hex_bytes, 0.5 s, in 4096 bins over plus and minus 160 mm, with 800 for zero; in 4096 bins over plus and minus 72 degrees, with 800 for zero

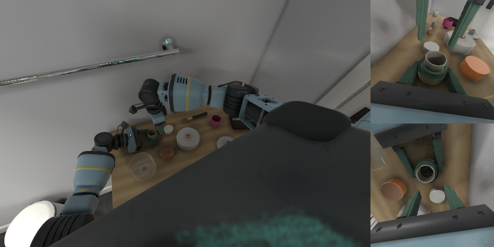R -125 513 382, 0 100 0, -42 0 91, 56. L -165 567 358, 83 39 40, 43 0 -90, 61. Base. Head -30 52. Camera 582, 0 79 61, 100 0 0

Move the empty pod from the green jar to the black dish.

9CA7CD8158018027D67E1800800800800800800883800800800800800
